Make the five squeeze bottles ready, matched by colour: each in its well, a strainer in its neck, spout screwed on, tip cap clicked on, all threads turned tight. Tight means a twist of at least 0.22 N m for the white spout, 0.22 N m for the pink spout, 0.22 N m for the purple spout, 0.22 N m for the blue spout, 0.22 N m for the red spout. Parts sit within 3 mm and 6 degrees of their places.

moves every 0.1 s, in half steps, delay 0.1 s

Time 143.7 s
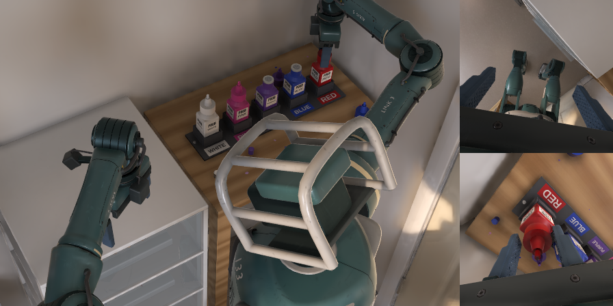C550 R566809586500600500504500400045e605753522 L460769434500600500544501590110e451727360

hold
R500500500500500500479
hold
hold
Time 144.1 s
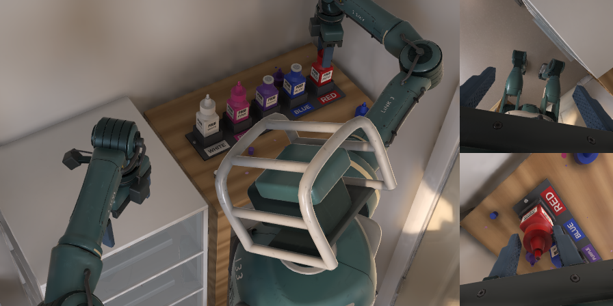C550 R566809586500600499513499401041e605753522 L460769434500600500544501590110e451727360

hold
R500500500500506500500
R500500500500526500500
R500500500501550501500
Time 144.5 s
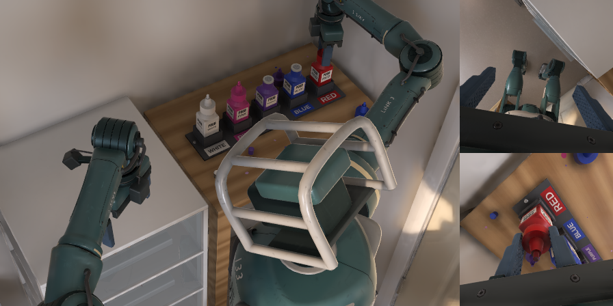C550 R566809586500600499511499401035e605753522 L460769434500600500544501590110e451727360

R500500500501578501500e499496499
R499500501503602500500
R499500501503612500500
R499500501503614500500
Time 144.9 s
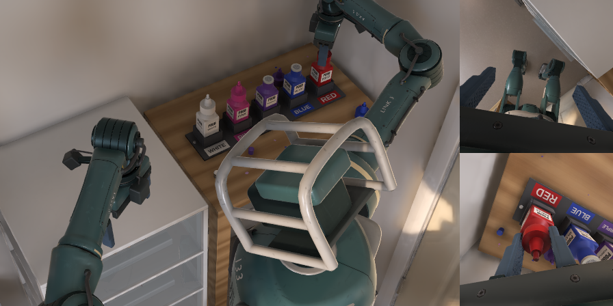C550 R566809586500600499460499408035e604752521 L460769434500600500544501590110e451727360

R499500501503614500500
R500500503503614500500
R500500503503616500500
R499500501503616500500
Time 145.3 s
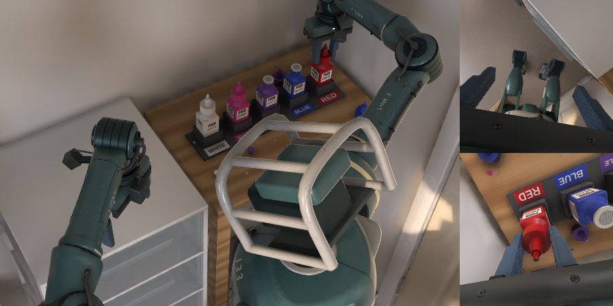C550 R566809586500600499405500468035e602747521 L460769434500600500544501590110e451727360

R499500501503614500500
R499500501503614500500e489480497
R499500501503614500500
R499500501503614500500
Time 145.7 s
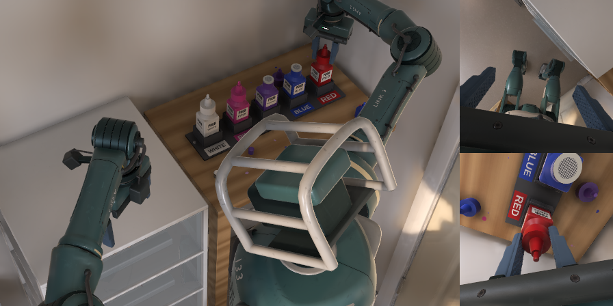C550 R566809586500600499413501550035e599742520 L460769434500600500544501590110e451727360

R499500501503614500500
R499500501503610500500
R499500501503592500500
R500500503503570500500
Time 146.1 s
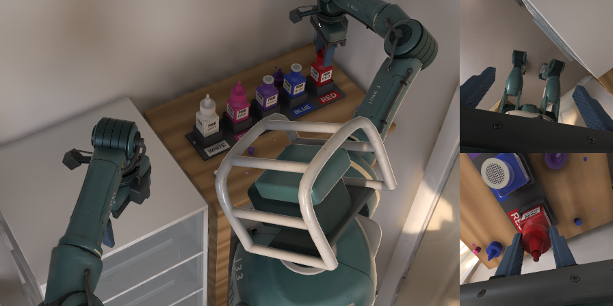C550 R566809585500600499477501597035e595737519 L460769434500600500544501590110e451727360

R500500503500540500500
R499500501500516500500
hold
hold
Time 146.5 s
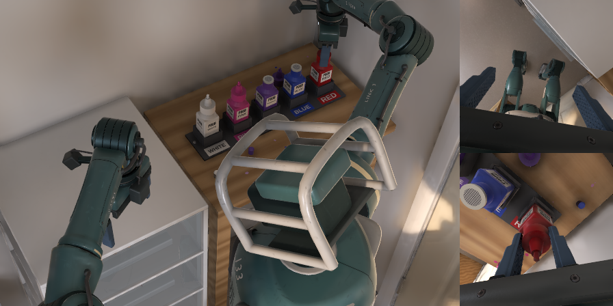C550 R566809585500600499508501600035e592735519 L460769434500600500544501590110e451727360

R499500501501502501512
hold
hold
R500500500
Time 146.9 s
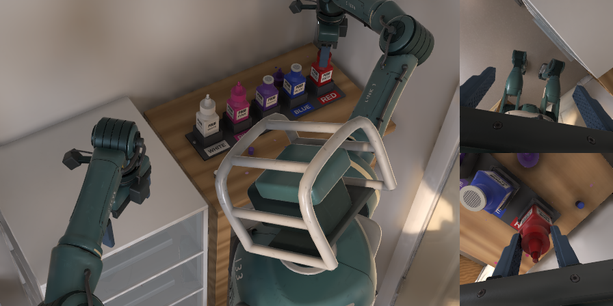C550 R566809586500600499509501600044e592734519 L460769434500600500544501590110e451727360

R500496500
R500482500
R499462499501494499500
R496438499501476499500
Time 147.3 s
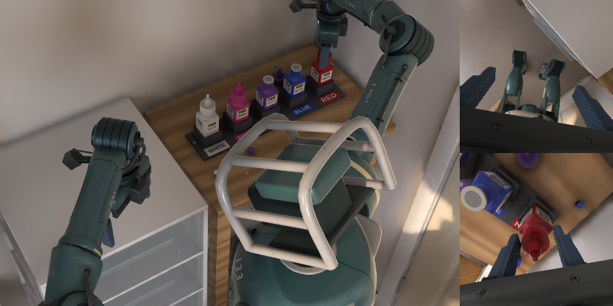C550 R566808586500600499510501600047e592734518 L460769434500600499544501590110e451727360

R496428496500454500500
R501446487497428500500
R508474477497410500500
R519494463499400499500
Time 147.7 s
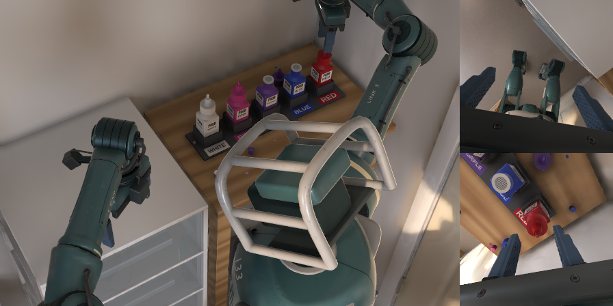C550 R566795584500600500478500597047e594732516 L460769434500600500544501590110e451727360

R532502450500396500500
R544518440499396499500
R554538438497396500500
R560562447497396500500
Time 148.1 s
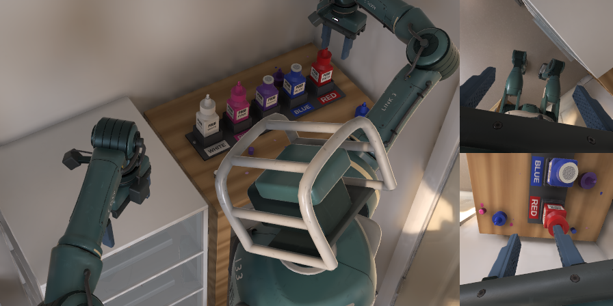C550 R572795575500600500417500556047e606735508 L460769434500600500544500590110e451727360

R562578457497396500500
R560584461499398499500
R556580465499406499500e543544467
R545560474499428499500e532536476
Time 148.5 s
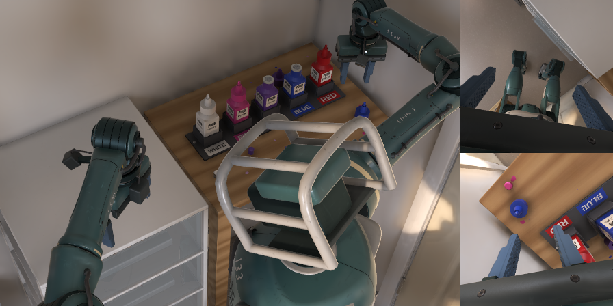C550 R585811565500600500401500484047e619743499 L460769434500600499544501590110e451727360

R529538484499452499500
R515518493499476499500
hold
R500500500500500500500
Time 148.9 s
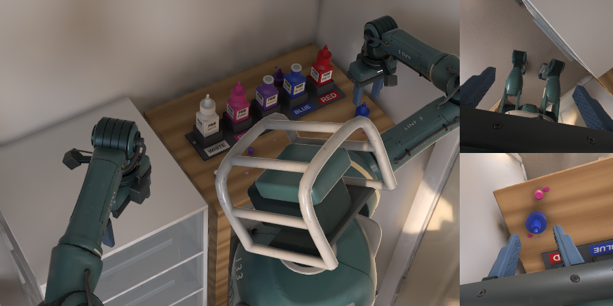C550 R591820561500600500415500448047e623748495 L460769434500600500544501590110e451727360

R499498501
hold
hold
R500518500
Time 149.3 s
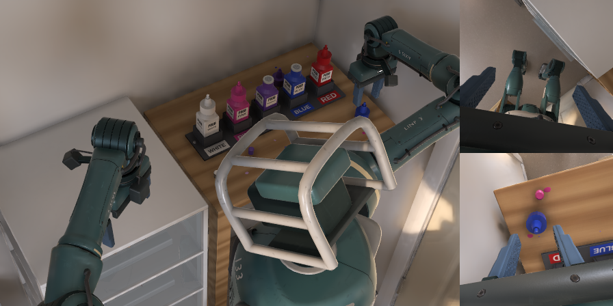C550 R591820561500600500415500448047e623748495 L460769434500600500544501590110e451727360

R500538500
R500554500
R500558500
R500546500
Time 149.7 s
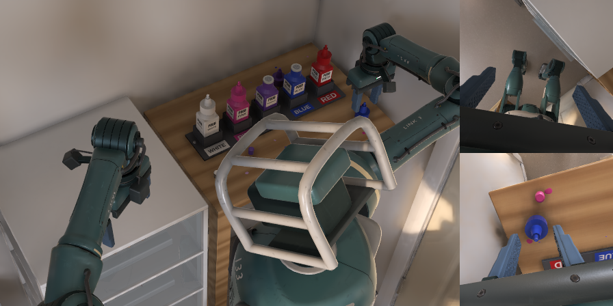C550 R591827561500600500415500448047e623750497 L460769434500600500544501590110e451727360

R501530499
hold
R500504500
hold
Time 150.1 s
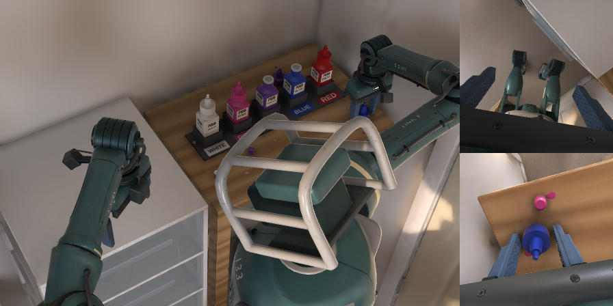C550 R591834561500600500415500448047e623751499 L460769434500600500544501590110e451727360

R500500500500500500478
hold
hold
hold
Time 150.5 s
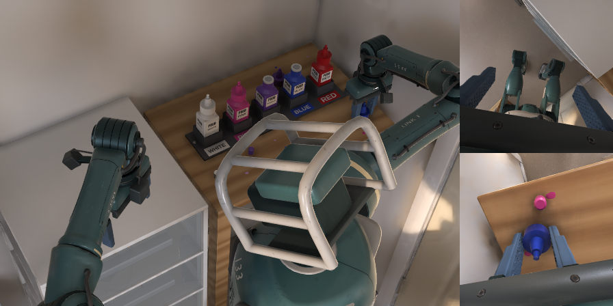C550 R591834561500600500415500448035e623751499 L460769434500600500544501590110e451727360

hold
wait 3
R500484500
R497462500500496500500
R489430503500478500500e501490487
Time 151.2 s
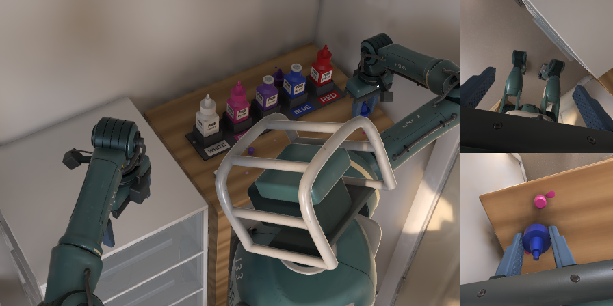C550 R591832561500600500415500448035e623751498 L460769434500600499544501590110e451727360

R479408507500458500500e500492492
R468396510500434500500e496496504
R456394513497412500500e490500519
R452404515497400500500e486506531
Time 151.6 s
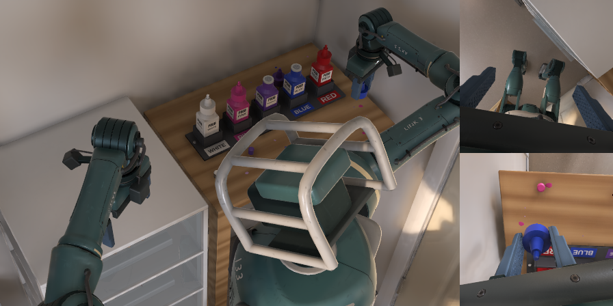C550 R586812563500600501439500420035e623749497 L460769434500600500544501590110e451727360

R451420516497398500500
R451450516497398500500
R451480516499398499500
R454498516500398500500
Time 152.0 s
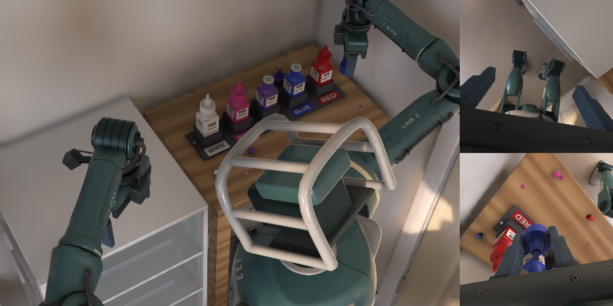C550 R576797566500600500509500400035e620751504 L460769434500600500544501590110e451727360

R454500516499398501500
R452500515499398501500
R452502515499398499500
R452502515499398499500e474510536
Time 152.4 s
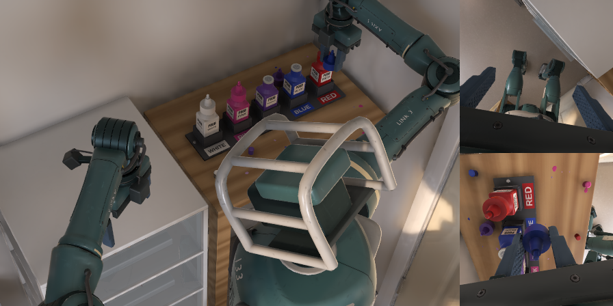C550 R566797569500600500574500433035e616755512 L460769434500600500544501590110e451727360

R454502516500398500500e472508534
R454500516499398501500e472506531
R454500516499400501500e469506532
R455502515500404500500
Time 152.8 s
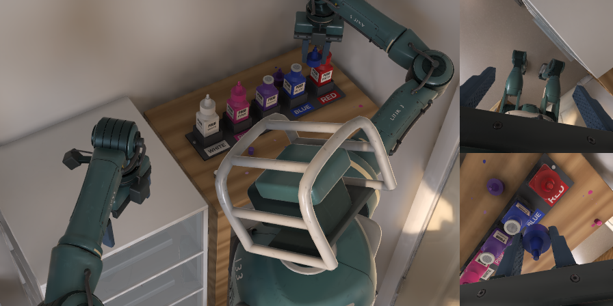C550 R556797572500600500600500501035e610758520 L460769434500600500544501590110e451727360

R458502512500410500500
R469500509500432500500
R479500507500454500500
R490500504500478500500
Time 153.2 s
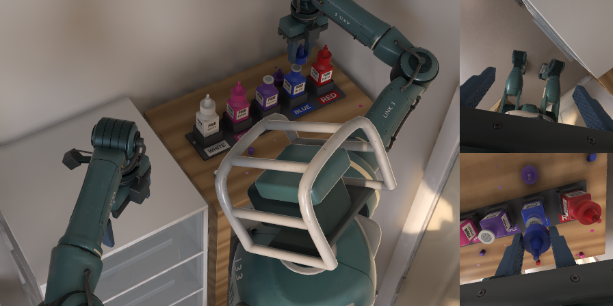C550 R548797574500600500583500555035e604761526 L460769434500600500544501590110e451727360

hold
hold
hold
R501510499499500501500
R501520499499500504500
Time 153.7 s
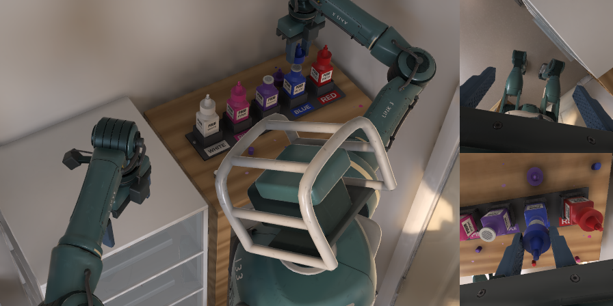C550 R548798574500600500580500560035e602762527 L460769434500600500544501590110e451727360

R501528499
R500530500
R500526500
R500518500
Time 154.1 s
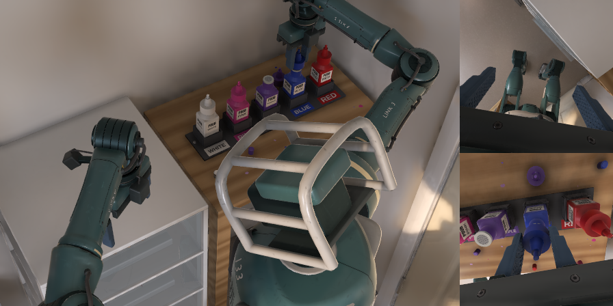C550 R548803574498600499580502560035e604762526 L460769434500600500544501590110e451727360

hold
R500502500
hold
hold
R500504500
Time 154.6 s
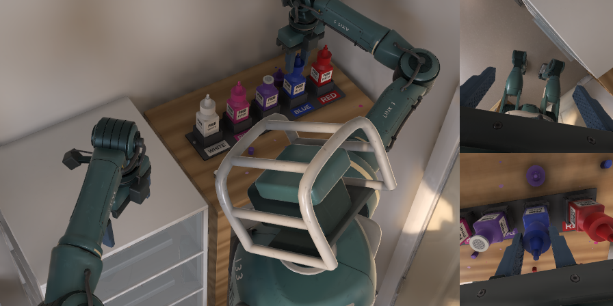C550 R548805574498600499580502560035e605762525 L460769434500600500544501590110e451727360

R500508500
R500508500
R500506500500502500500
R500502500500518500500
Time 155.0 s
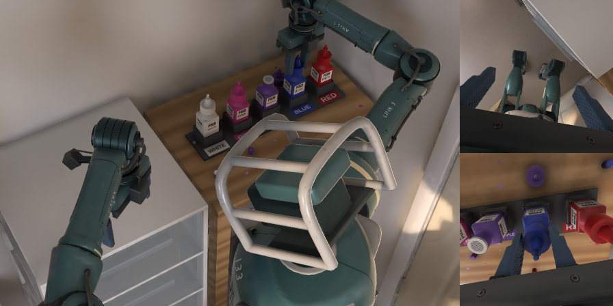C550 R548807574498600499580502560035e605762525 L460769434500600500544501590110e451727360

R500502500500540500500
R500502500500572500500
R500502500497598500500
R500502500497610500500
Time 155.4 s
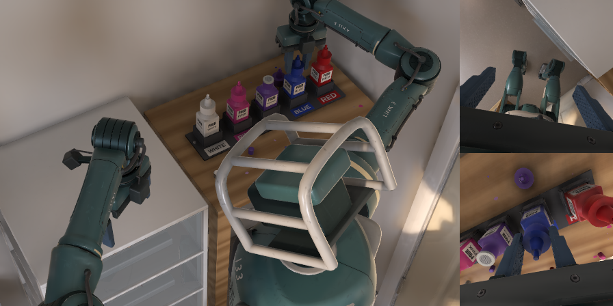C550 R548807574498600500597502526035e605761525 L460769434500600500544501590110e451727360

R500502500497614500500
R500502500499614499500
R499502499497616500500e499494499
R499502499499612501500
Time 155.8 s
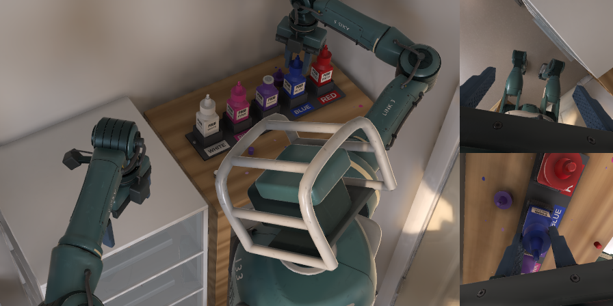C550 R548807574498600500584501446035e604758524 L460769434500600500544501590110e451727360

R499502499499612501500
R500502500497616500500
R499502499497614500500
R499502499497614500500
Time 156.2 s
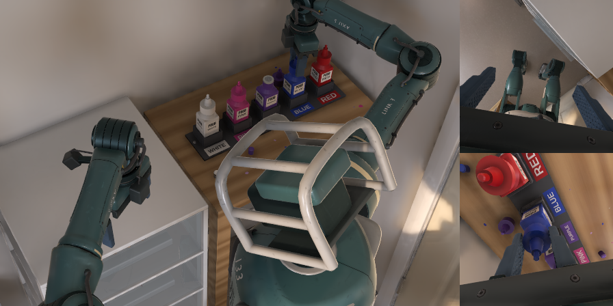C550 R548807574498600499516500401035e604755523 L460769434500600500544501590110e451727360

R499502499499612501500
R499502499499614501500e497486497
R499502499497614500500
R499502499497614500500
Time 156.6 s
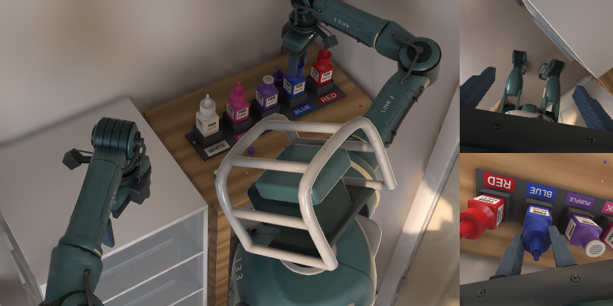C550 R548807574498600500438499421035e603751522 L460769434500600500544501590110e451727360

R497502500499614501500
R497502500499616501500
R497502500497614503500
R497502500497614503500
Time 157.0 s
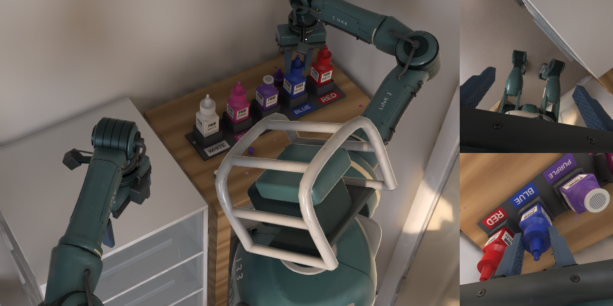C550 R548807574499600500400499493035e601746521 L460769434500600500544501590110e451727360

R497502500499614501500
R497502500500614500500
R499502501500614500500
R499502501499614501500
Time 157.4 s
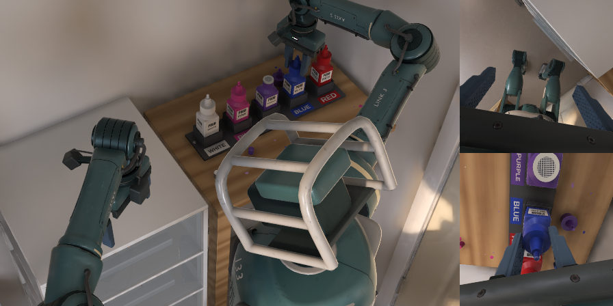C550 R548807574499600499427499569035e598740519 L460769434500600500544501590110e451727360

R499500501499614501500
R499500501500614500500e477472492
R499500501500608500500
R500502500499586501500
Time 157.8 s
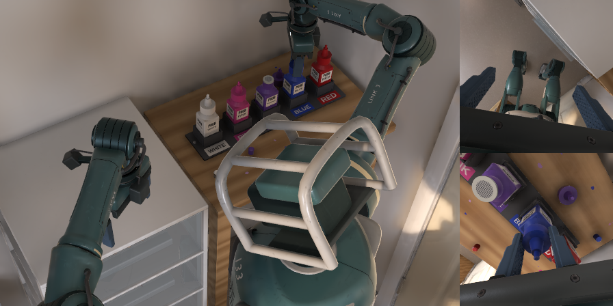C550 R548807574498600500502500600035e593733517 L460769434500600500544501590110e451727360

R500500500499558501500
R499500499500528500500
R499500499500510500500
hold
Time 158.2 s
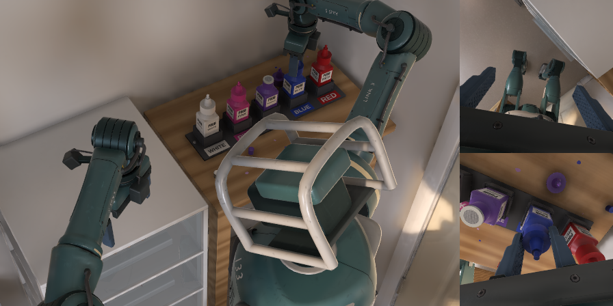C550 R548807574498600500537501593035e590729516 L460769434500600499544501590110e451727360

hold
R499500499499500501511
hold
R500500500
hold
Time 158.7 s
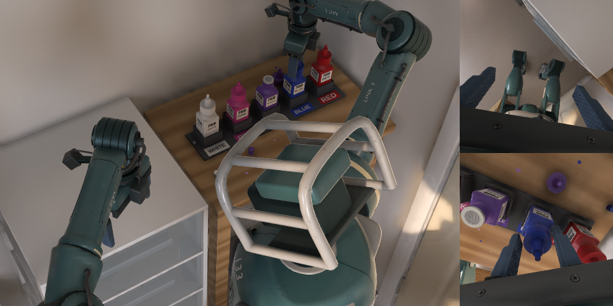C550 R548807574498600500538501593046e590729516 L460769434500600500544501590110e451727360

R501500501500482500500
R500500500500452500500
R500500500500422500500
R500502500500402500500
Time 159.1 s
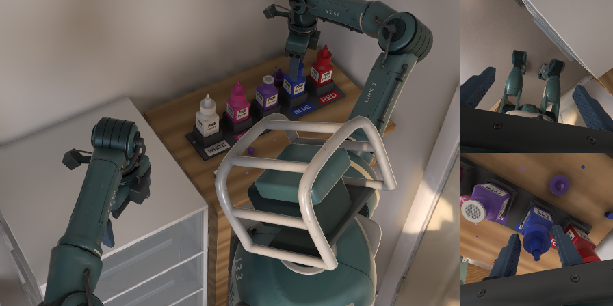C550 R548807574498600500523501597046e591731516 L460769434500600500544501590110e451727360

R501500501500390500500
R501500501501386501500
R500500500503386500500
R501500499503386500500
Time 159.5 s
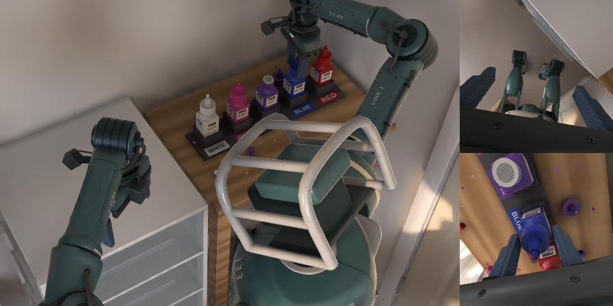C550 R548807574498600499449500586046e597738519 L460769434500600500544501590110e451727360

R501500499501386499500
R500502500500386500500
R499502501500386500500
R500500500501388501500
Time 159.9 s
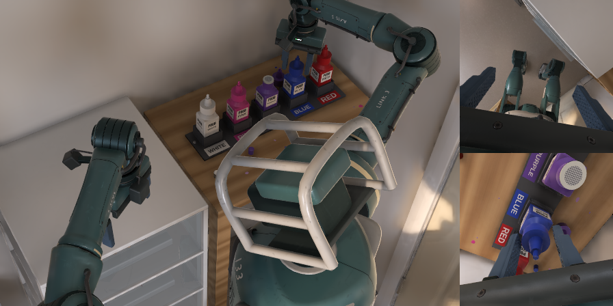C550 R548808574498600499402498519046e600744520 L460769434500600500544500590110e451727360

R500500500501386501500
R500500500501384501500
R500500500501384499500
R501500499501386499500
